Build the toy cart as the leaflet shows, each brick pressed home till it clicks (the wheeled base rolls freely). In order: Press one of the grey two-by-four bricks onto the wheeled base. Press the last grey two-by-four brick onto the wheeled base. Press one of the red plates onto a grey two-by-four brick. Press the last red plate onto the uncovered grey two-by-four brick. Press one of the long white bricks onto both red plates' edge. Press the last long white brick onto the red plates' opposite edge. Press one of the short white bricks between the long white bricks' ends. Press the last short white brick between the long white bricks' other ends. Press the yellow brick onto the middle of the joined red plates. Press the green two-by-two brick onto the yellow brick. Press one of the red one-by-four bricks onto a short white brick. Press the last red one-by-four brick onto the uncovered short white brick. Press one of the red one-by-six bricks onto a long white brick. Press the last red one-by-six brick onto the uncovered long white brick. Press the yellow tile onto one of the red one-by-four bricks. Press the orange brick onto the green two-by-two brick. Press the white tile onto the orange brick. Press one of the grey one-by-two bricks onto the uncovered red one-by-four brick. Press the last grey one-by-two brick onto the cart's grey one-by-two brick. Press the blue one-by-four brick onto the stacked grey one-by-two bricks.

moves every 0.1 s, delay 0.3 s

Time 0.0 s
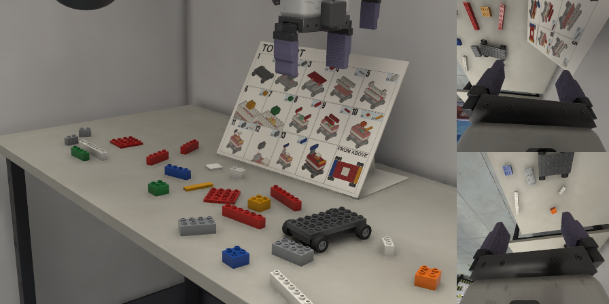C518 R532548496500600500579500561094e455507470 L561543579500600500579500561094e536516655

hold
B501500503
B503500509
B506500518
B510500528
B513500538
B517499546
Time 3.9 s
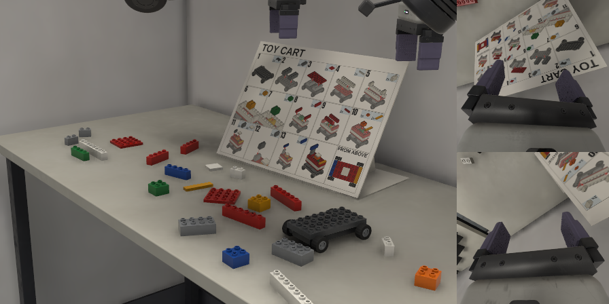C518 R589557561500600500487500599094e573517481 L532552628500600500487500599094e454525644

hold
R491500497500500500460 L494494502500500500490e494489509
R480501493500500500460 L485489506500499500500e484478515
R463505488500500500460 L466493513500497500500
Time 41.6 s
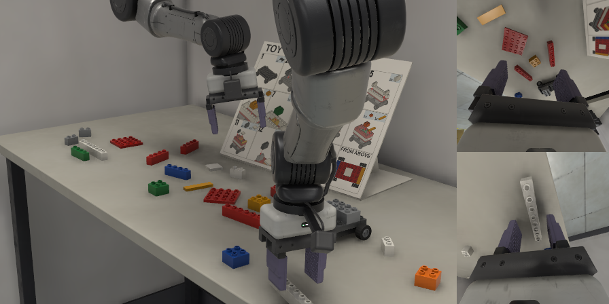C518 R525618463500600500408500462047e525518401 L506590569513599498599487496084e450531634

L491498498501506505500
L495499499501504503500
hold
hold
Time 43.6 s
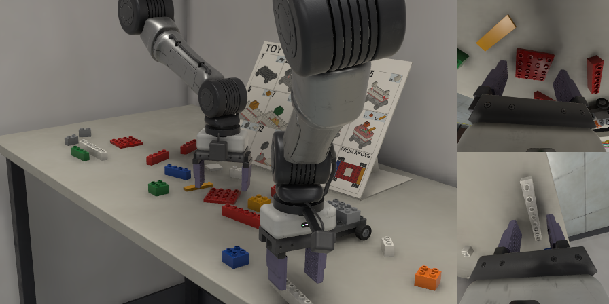C518 R525618463500600500408500462047e525518401 L498621567500600500598500479084e456538626

L499506500
L500503499
L500501500
hold
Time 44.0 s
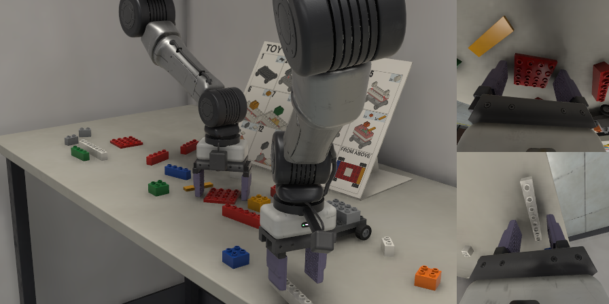C518 R525618463500600500408500462047e525518401 L498625567500600500598500480084e456539624

hold
L500500500500500500460
L500500500500500500460
L500500500500500500460
hold
L500500500500500500460
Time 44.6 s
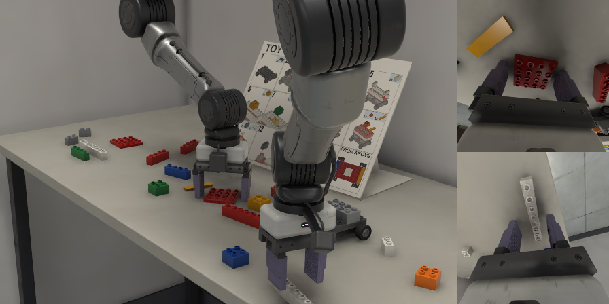C518 R525618463500600500408500462047e525518401 L498625567500600500598500480084e456539624

L500500500500500500460
L500500500500500500460
L500500500500500500490
L500495500500501500490
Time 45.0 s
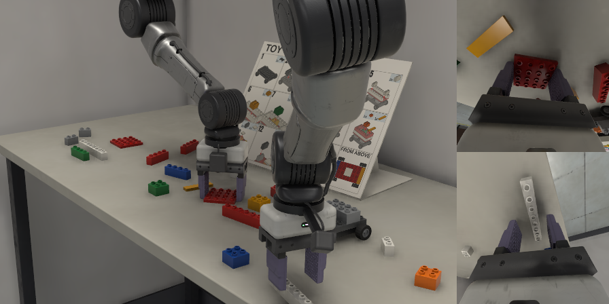C518 R525618463500600500408500462047e525518401 L498625567500600500598500480063e456539624

L501487499500501500490
L507476494500504500500
L518466485500510500500
L531465475500515500500
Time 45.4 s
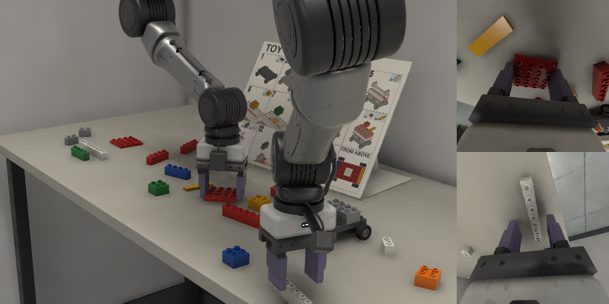C518 R525618463500600500408500462047e525518401 L499623567500600500598500479063e456539625

L540469468500519500500
L544475463500521500500
L545481462500522501500
L546486461500522501500e549515467
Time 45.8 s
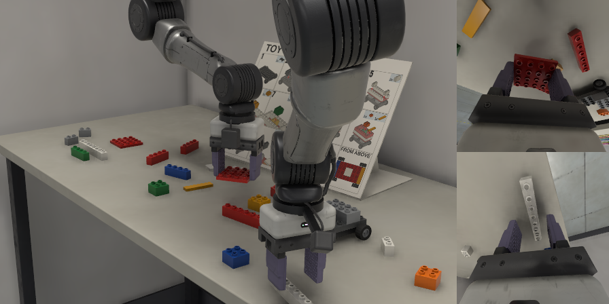C518 R525618463500600500408500462047e525518401 L508610559500600500593500463063e461541625

L548489461500522500500
L548492460500521500500
L548496461500520500500
L543503465499516500500
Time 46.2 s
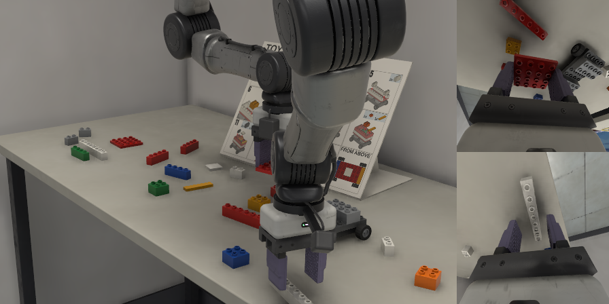C518 R525618463500600500408500462047e525518401 L530602540500600500573501431063e487549609

L534512472499509499500
L521516482499504499500
L508516492
L501511499500500500500
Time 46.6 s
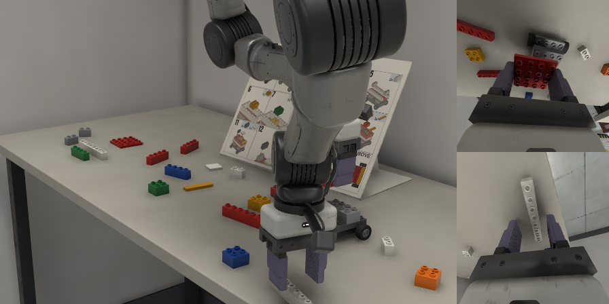C518 R526617463500600500408500462047e525518401 L549603525500600500555500416063e507549595

L499505501
hold
hold
L500504500
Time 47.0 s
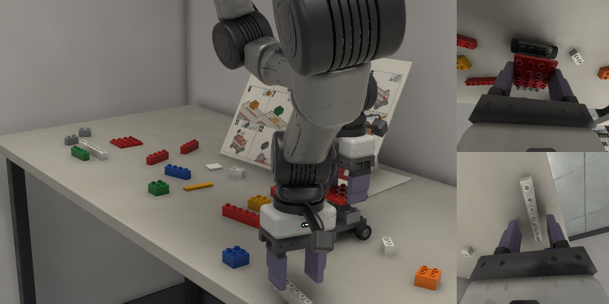C518 R525618463500600500408500462047e525518401 L551608523500600500554500416063e509549592

L501507500
L501507500
L500507500
L500506500
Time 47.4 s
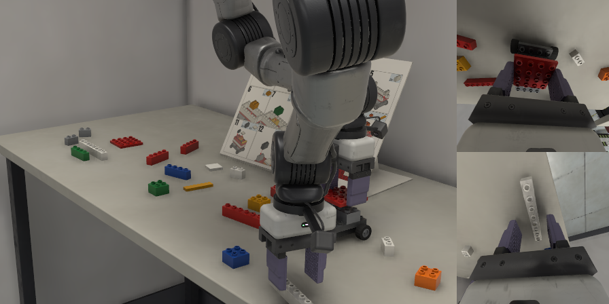C518 R525618463500600500408500462047e525518401 L551610523500600500554500416063e509549591

L500505500
L500509500
L500514500
L499514500
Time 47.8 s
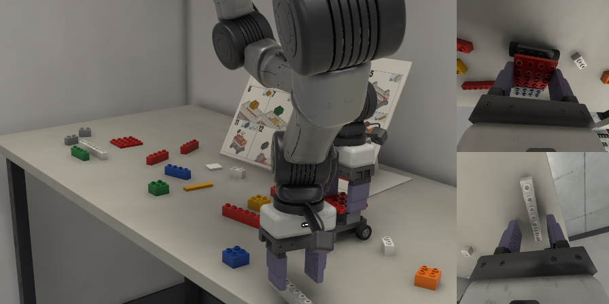C518 R525618463500600500408500462047e525518401 L551612523500600500554500416063e509549591

L498510499
L499505499
L499500500
L499499500
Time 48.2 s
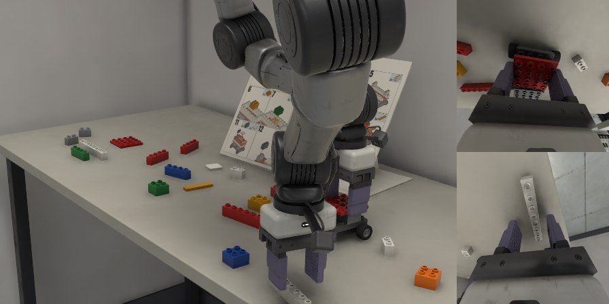C518 R525618463500600500408500462047e525517401 L552613523500600500554500416063e509549590

hold
hold
hold
L500499500500500499517
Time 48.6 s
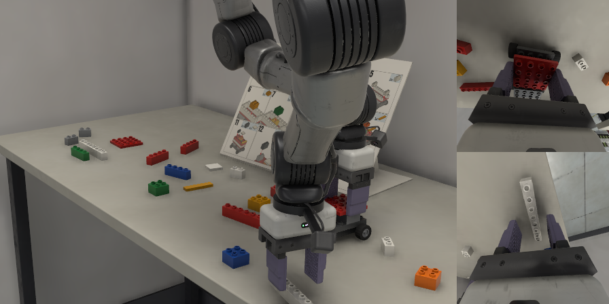C518 R525618463500600500408500462047e525518401 L551613523500600500554500416063e509549591

hold
hold
hold
hold
hold
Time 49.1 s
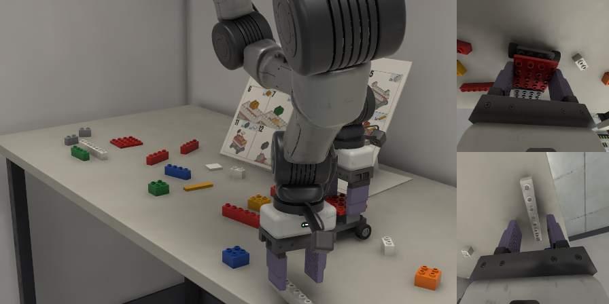C518 R525617463500600500408500462047e525518401 L551613523501600500554500416068e508549591

L500495500
L500487501
L500475508
L498462519e495500521
